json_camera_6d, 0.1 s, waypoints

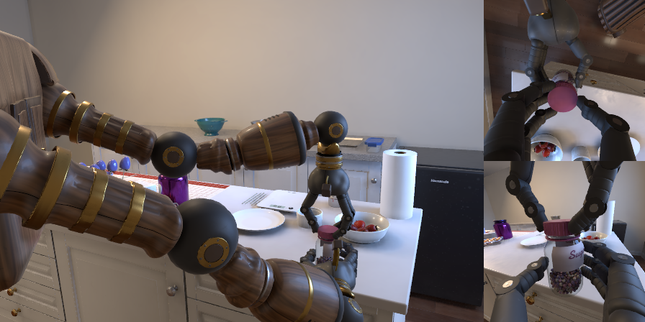R 202 221 912, 11 -26 96, 99 -1 -11, 47, tips 0 -32 145, 23 33 147, 0 32 147, -23 32 146. L 199 155 902, 2 97 22, -94 -5 33, 40, tips 0 27 145, 23 -22 146, 0 -31 147, -23 -17 145. Camera 540, -3 -97 -24
{"right": {"position": [0.202, 0.221, 0.912], "rotation": [-0.037, -0.967, -0.253, 0.994, -0.009, -0.111], "gripper": 0.047, "thumb": [0.000, -0.032, 0.145], "index": [0.023, 0.033, 0.147], "middle": [0.000, 0.032, 0.147], "ring": [-0.023, 0.032, 0.146]}, "left": {"position": [0.199, 0.155, 0.902], "rotation": [-0.338, 0.217, -0.916, -0.941, -0.054, 0.335], "gripper": 0.040, "thumb": [0.000, 0.027, 0.145], "index": [0.023, -0.022, 0.146], "middle": [0.000, -0.031, 0.147], "ring": [-0.023, -0.017, 0.145]}}

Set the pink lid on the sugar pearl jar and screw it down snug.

{"right": {"position": [0.202, 0.220, 0.912], "rotation": [-0.039, -0.966, -0.254, 0.994, -0.012, -0.110], "gripper": 0.033, "thumb": [0.000, -0.004, 0.136], "index": [0.023, 0.017, 0.143], "middle": [0.000, 0.017, 0.143], "ring": [-0.023, 0.016, 0.142]}, "left": {"position": [0.200, 0.156, 0.902], "rotation": [-0.705, 0.165, -0.690, -0.710, -0.144, 0.690], "gripper": 0.025, "thumb": [0.000, 0.001, 0.135], "index": [0.023, -0.010, 0.142], "middle": [0.000, -0.010, 0.142], "ring": [-0.023, -0.009, 0.142]}}
